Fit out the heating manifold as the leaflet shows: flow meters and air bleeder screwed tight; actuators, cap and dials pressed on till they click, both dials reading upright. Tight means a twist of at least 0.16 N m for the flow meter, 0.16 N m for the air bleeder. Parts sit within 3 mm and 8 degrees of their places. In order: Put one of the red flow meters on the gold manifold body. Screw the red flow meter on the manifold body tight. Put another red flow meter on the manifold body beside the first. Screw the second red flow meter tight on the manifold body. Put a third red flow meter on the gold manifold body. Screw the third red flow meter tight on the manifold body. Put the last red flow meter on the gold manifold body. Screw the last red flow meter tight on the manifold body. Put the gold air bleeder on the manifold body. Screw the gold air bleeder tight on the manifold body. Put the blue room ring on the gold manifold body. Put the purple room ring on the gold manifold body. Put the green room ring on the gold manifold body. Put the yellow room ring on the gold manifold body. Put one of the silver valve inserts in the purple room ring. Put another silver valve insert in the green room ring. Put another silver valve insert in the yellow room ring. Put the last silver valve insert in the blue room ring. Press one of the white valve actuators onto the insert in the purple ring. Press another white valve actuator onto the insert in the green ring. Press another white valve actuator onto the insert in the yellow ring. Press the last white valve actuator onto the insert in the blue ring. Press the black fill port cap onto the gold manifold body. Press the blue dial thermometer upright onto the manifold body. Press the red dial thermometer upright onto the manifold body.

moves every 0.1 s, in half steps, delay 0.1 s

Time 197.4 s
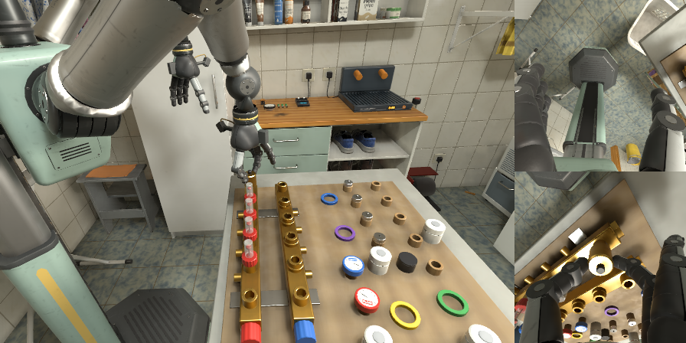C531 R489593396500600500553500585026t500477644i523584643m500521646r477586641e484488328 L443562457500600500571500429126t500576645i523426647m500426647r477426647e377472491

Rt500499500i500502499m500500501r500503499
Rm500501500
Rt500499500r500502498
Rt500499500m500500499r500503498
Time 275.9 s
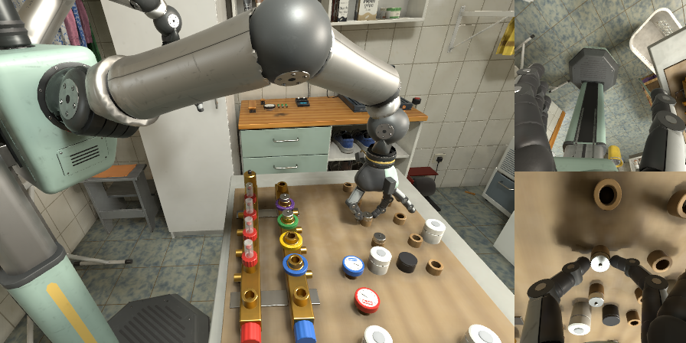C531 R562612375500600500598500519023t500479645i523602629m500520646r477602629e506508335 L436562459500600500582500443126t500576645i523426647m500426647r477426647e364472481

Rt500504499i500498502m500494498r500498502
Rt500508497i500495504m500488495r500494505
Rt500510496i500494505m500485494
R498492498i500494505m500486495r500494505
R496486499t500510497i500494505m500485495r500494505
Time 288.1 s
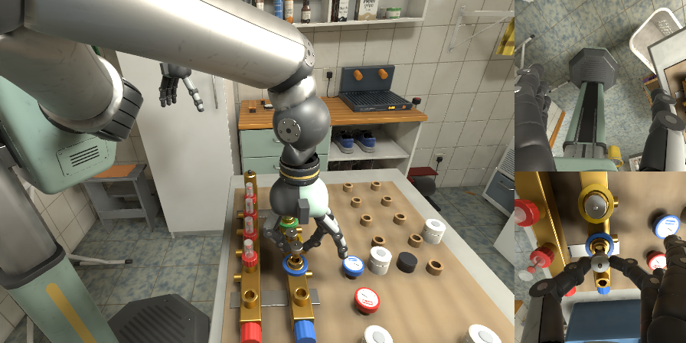C531 R512592333500600499600500501019t500480645i523582644m500517646r477578644e456490293 L436562459500600500582500443126t500576645i523426647m500426647r477426647e364472481

R498508500
R498508500
R498508500
R498508500
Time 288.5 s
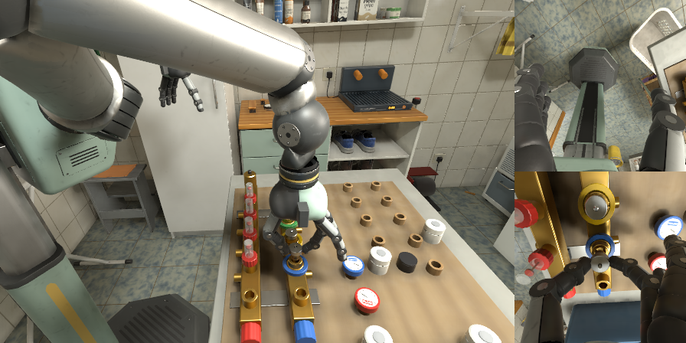C531 R512594333500600499600500501019t500480645i523582644m500517646r477578644e457490293 L436562459500600500582500443126t500576645i523426647m500426647r477426647e364472481

R496508499
R496506499
R498506498
R498508498
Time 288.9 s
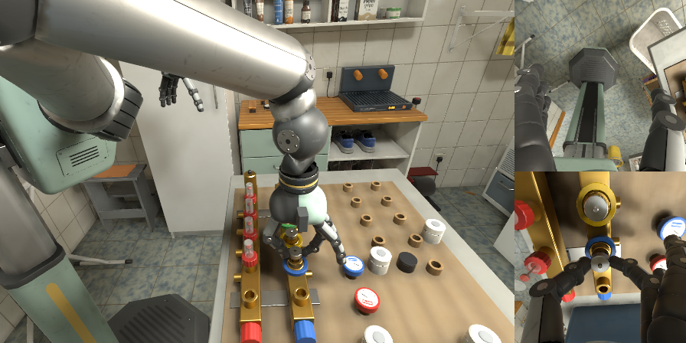C531 R512596333500600499600500501019t500480645i523582644m500517646r477578644e458491293 L436562459500600500582500443126t500576645i523426647m500426647r477426647e364472481

R498508500
R498508500
R498508498
R496508499
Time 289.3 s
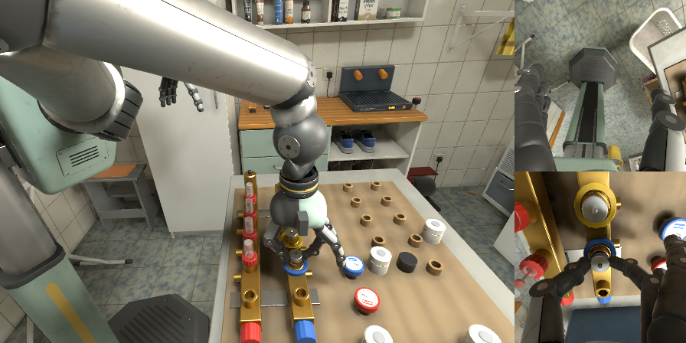C531 R512598333500600499600500501019t500480645i523582644m500517646r477578644e459492293 L436562459500600500582500443126t500576645i523426647m500426647r477426647e364472481

R496506501
R498498498
hold
R498498500
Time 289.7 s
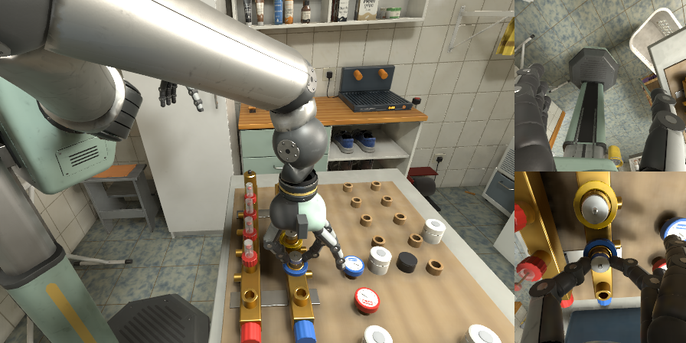C531 R512599333500600500600500501019t500481644i523582644m500518646r477578644e459492293 L436562459500600500582500443126t500576645i523426647m500426647r477426647e364472481

hold
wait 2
Rt500509497i500499500m500488496r500500501
Rt500504499m500495499r500500501
Rt500499500i500501500m500500501r500499500
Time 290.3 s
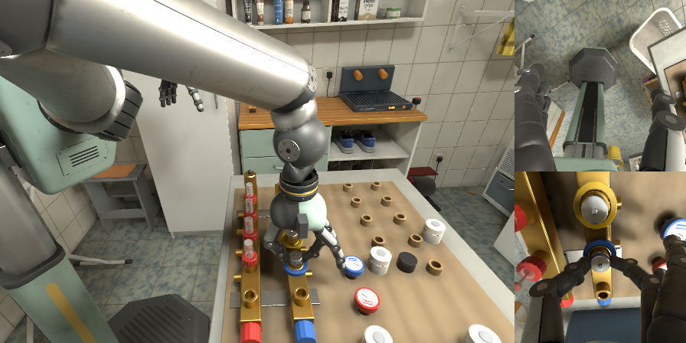C531 R512599333500600499600500501019t500481644i523581644m500518646r477578645e459492293 L436562459500600500582500443126t500576645i523426647m500426647r477426647e364472481

Ri500501500m500501500r500499500
Rt500499500
Rt500499500m500501499
Rt500497500i500502499m500502500r500504498
Rt500493500i500507496m500507500r500509496
Rt500490500i500511493m500509500r500514493
Rt500489500i500514490m500511500r500514492
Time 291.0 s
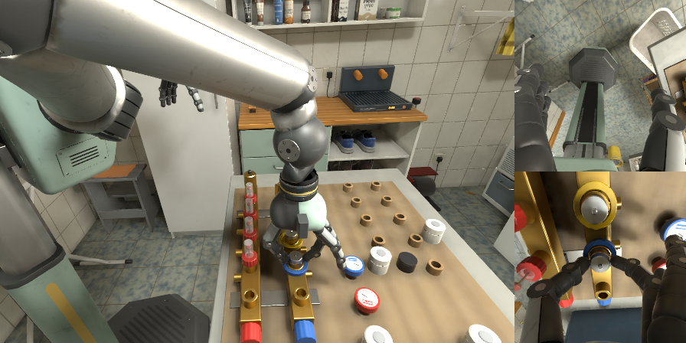C531 R512599333500600499600500501028t500476645i523584643m500522646r477581643e459492293 L436562459500600500582500443126t500576645i523426647m500426647r477426647e364472481

Ri500513490r500513491
Ri500510492r500511491
Rr500508493
Rr500505496
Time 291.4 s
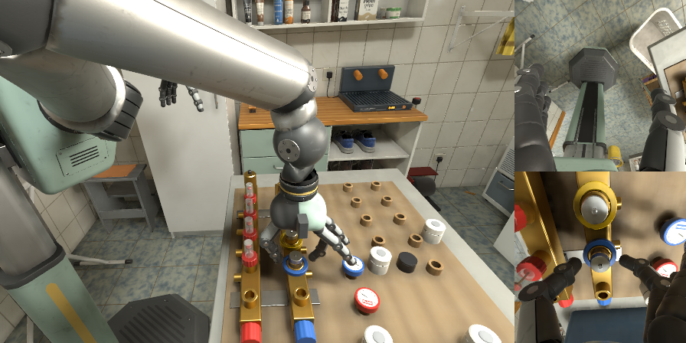C531 R512599333500600499600500501048t500466645i523600631m500532646r477598632e459492293 L436562459500600500582500443126t500576645i523426647m500426647r477426647e364472481

Rr500503498
Ri500501499
hold
R496494499
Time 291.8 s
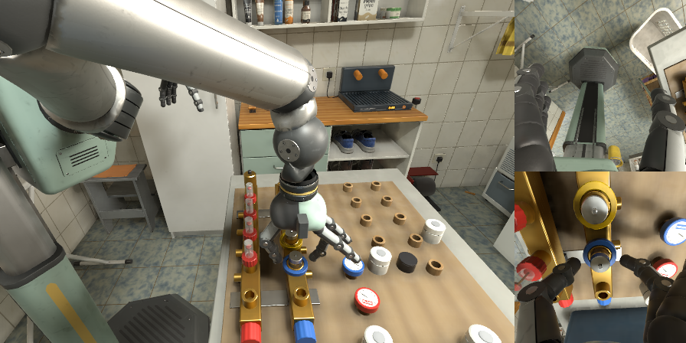C531 R512599333500600499600500501049t500466645i523602630m500532646r477603629e459492293 L436562459500600500582500443126t500576645i523426647m500426647r477426647e364472481

R496490499
R496482501
R498476500
R518464506500490500500
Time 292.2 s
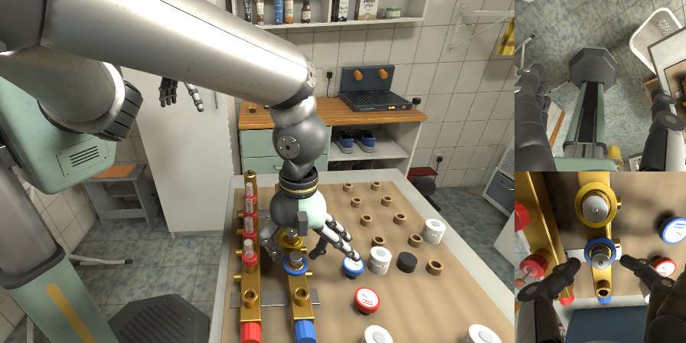C531 R512597333500600499600500501049t500466645i523602629m500533646r477603629e458492293 L436562459500600500582500443126t500576645i523426647m500426647r477426647e364472481

R544456514500476500500
R571464525500468500500
R589478531500466500500
R594490532500466500500
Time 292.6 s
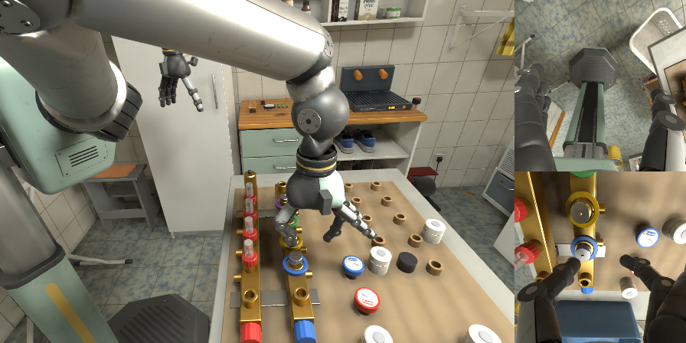C531 R521589336501600500599500516049t500466645i523602629m500533646r477603629e464490297 L436562459500600500582500443126t500576645i523426647m500426647r477426647e364472481

R595498531500466500500
R595502531500466500500
R596504533500468498500
R594506534500470498500
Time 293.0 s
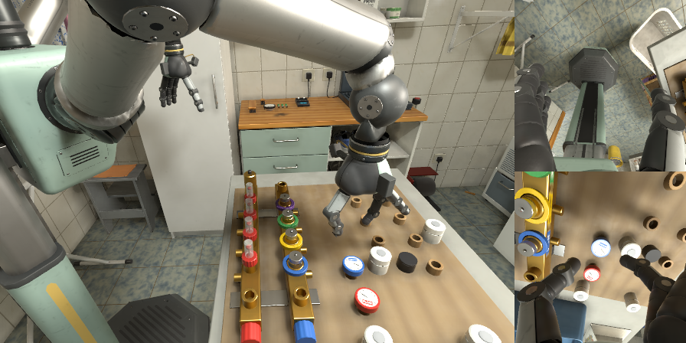C531 R543589343499600500591501541049t500466645i523602629m500533646r477603629e481493307 L436562459500600500582500443126t500576645i523426647m500426647r477426647e364472481

R594508532502470498500
R584510526502472498500
R568510521500478498500
R560508519500480498500
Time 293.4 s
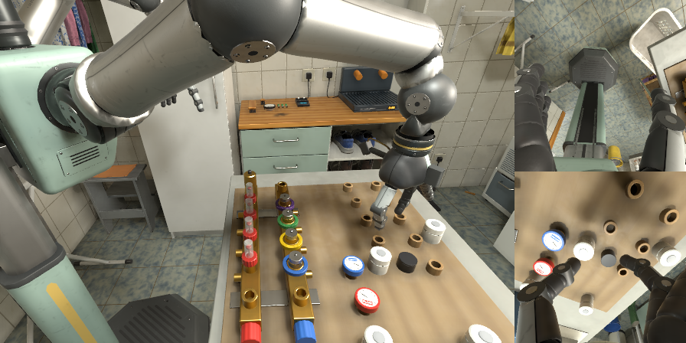C531 R563591350499600500580500560049t500466645i523602629m500533646r477603629e496499322 L436562459500600500582500443126t500576645i523426647m500426647r477426647e364472481

R557508518500480498500
R560510519500480498500
R562512521502478498500e532508593
R568516521502476498500e529516600
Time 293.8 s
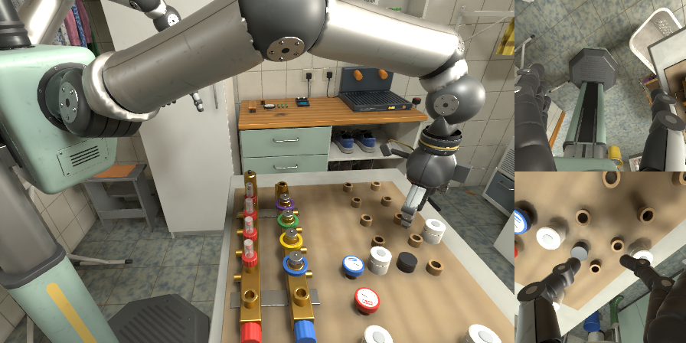C531 R577593354499600500570501572049t500466645i523602629m500533646r477603629e505502338 L436562459500600500582500443126t500576645i523426647m500426647r477426647e364472481

R573520522500472498500e529536598
R558524520500476498500
R538524514500486498500
R520514506502494498500
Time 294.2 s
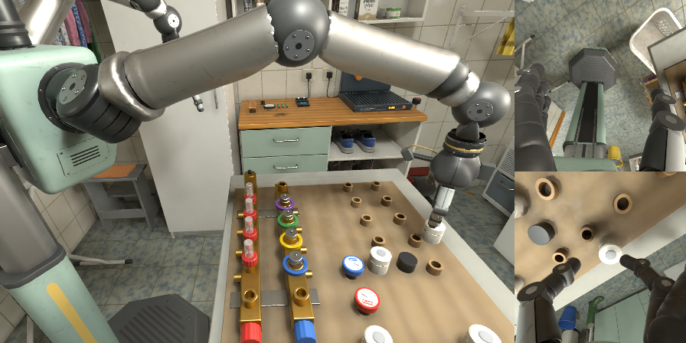C531 R592599359499600500555501584049t500466645i523602629m500533646r477603629e511508358 L436562459500600500582500443126t500576645i523426647m500426647r477426647e364472481

hold
R498496498
R496496499
R496498499
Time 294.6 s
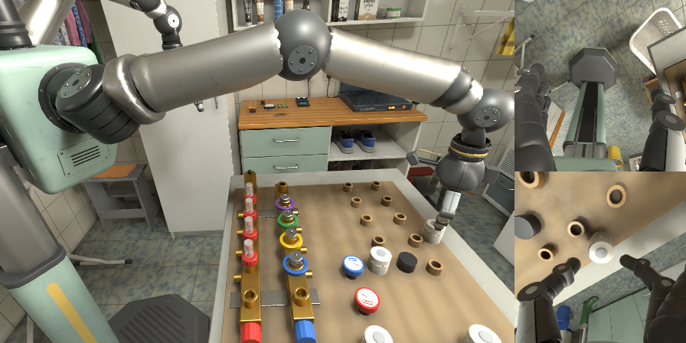C531 R595601360499600500553500585049t500466645i523602629m500533646r477603629e512513360 L436562459500600500582500443126t500576645i523426647m500426647r477426647e364472481

R496510501
R496526501
R496532501
R496530501
